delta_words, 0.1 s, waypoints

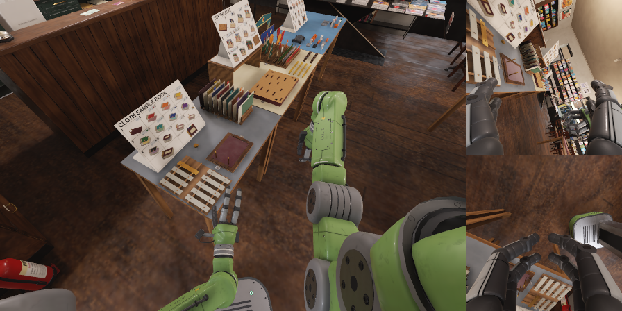R 290 622 478, 0 100 0, -1 0 -100, 12, tips 18 -14 147, 18 14 146, -18 14 146, -18 -14 146. L -26 637 293, 1 0 100, 34 -94 -1, 126, tips 18 81 143, 18 -81 142, -18 -81 142, -18 81 142. Base. Head -9 52. Camera 1652, 0 79 61, 100 0 0

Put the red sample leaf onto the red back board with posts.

R right 1 down 1 away 2 tipaway 0 close 1t500500500i500500500m500500500r500499500 L right 1 down 1 away 2 tipaway 0i500500500m500500500r500500500 B549410582
